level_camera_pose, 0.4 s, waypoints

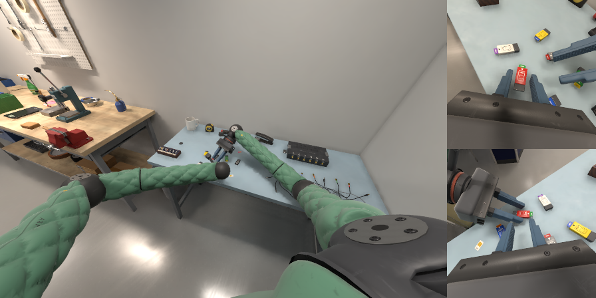R -43 626 680, -59 60 -54, -68 0 73, 31. L -86 665 633, -37 64 68, 88 0 48, 36. Camera 682, 0 63 78, 100 0 0
R489656420441560446432500573031 L478666408463564568588500548036

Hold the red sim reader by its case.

L478666408464564568588500547000
